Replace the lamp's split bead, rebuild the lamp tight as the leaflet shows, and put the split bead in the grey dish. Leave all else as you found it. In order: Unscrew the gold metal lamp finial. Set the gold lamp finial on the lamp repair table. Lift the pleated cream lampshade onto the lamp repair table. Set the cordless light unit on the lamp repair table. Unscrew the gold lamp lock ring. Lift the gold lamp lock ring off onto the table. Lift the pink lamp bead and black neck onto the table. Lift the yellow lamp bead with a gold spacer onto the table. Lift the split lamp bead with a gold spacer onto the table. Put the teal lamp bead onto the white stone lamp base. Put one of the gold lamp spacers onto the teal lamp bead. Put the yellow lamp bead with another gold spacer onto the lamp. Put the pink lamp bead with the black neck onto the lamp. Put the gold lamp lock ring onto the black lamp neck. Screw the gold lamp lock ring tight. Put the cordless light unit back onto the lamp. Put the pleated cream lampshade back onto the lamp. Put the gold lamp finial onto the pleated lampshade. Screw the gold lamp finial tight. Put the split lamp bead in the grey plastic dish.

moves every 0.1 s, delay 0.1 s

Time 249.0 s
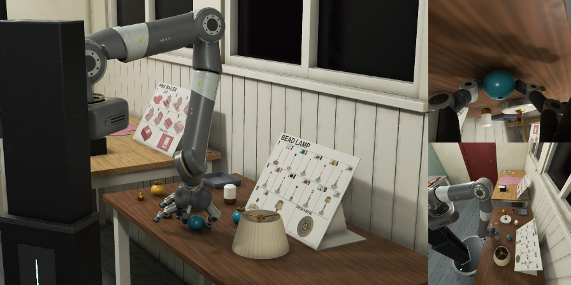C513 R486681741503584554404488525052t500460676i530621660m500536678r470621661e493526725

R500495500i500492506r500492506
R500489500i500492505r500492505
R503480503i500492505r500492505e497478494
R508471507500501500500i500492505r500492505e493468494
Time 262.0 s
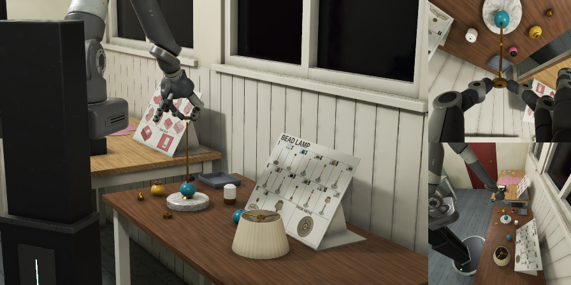C513 R477607803522585548409500541022t500476675i530608671m500522677r470595676e425466729

R500509500
R501512500
R500516500
R500525500
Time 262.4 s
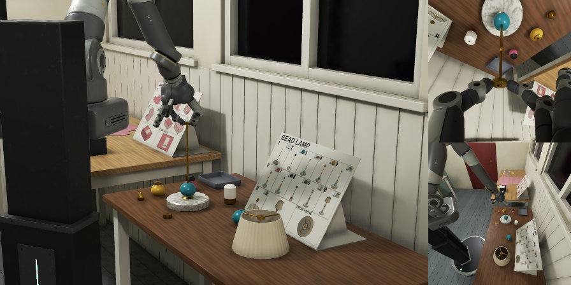C513 R477613803522585548409500541022t500476675i530608671m500522677r470595676e423470735

R499534500
R500540500
R500543500
R500544499e494540533
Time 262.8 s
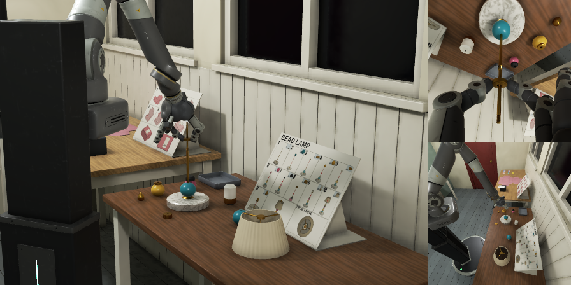C513 R477628803522585548409500541022t500476675i530608671m500522677r470595676e421480746

R500544499e494542531
R500544500e496541527
R500544500e498542524
R500539500
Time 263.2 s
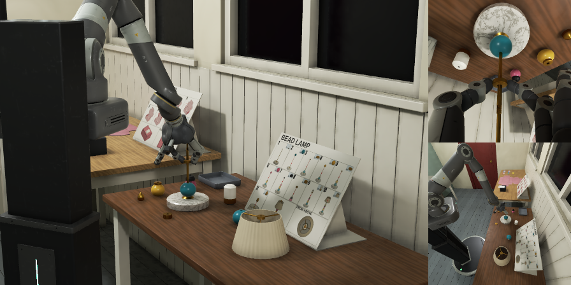C513 R477648803522585548409500541022t500476675i530608671m500522677r470595676e420498759

R500532500
R500524499
R500517499
R499511499
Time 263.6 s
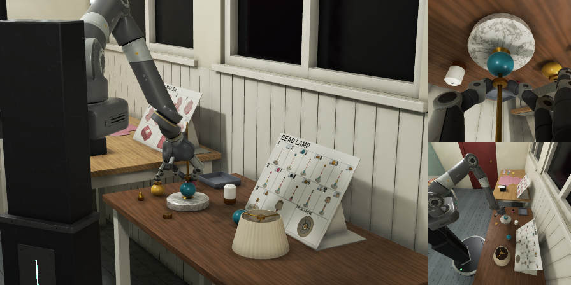C513 R477662803522585548409500541022t500476675i530608671m500522677r470595676e420514767

R500508500
R500505500
Rt500505499m500491498
Rt500502499m500497499
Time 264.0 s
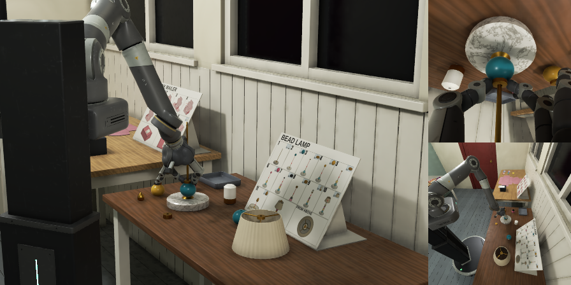C513 R477664803522585549409500541022t500476675i530608671m500522677r470595676e420516767

R500501499500499500500t500499500m500501500
Rt500498500m500502500
Rt500496500m500503500
Rt500495500m500504500
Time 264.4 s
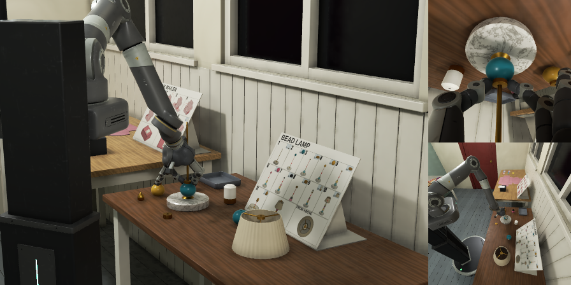C513 R477664803521585549408500540026t500475675i530608671m500524678r470595676e420516767

Rt500493500i500508494m500506500r500514492
Ri500507495m500506500r500520488
Ri500513490r500521487
R500499499t500498500r500515489
